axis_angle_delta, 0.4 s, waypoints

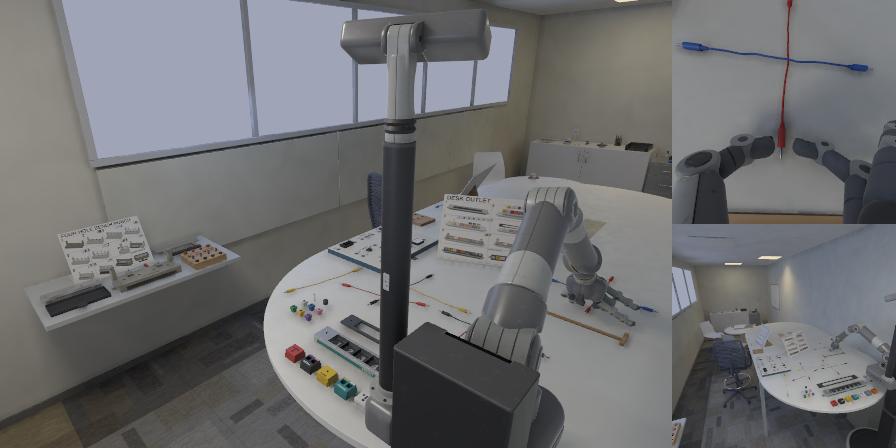R 876 21 30, 57 -6 -82, 1 -100 8, 20, tips 0 -23 158, 30 125 157, 0 21 160, -30 125 157. Base. Camera -583 -225 798, 66 67 -35, 70 -71 -2

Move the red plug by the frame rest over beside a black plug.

position: 1.2 -0.1 -2.5; rotation: 0.10 -0.88 0.46 0.9; gripper: 2.0; thumb: 0.0 0.1 -0.1; index: 0.0 0.0 0.0; middle: 0.0 0.0 0.0; ring: 0.0 0.0 0.0
base: 0.0 0.0 0.0
